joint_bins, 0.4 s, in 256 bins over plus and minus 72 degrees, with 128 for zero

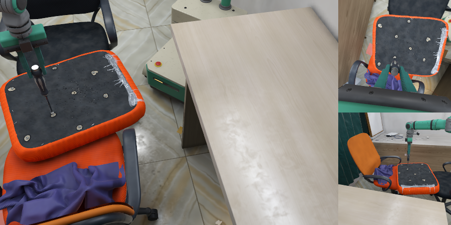R joints 21 83 -91 40 85 -82 142, 862 -34 871, 4 0 -100, -84 55 -3, 35. Camera 1284 775 1684, -51 -33 -79, -55 83 1

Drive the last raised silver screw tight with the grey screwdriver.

128 128 128 128 128 128 129 51
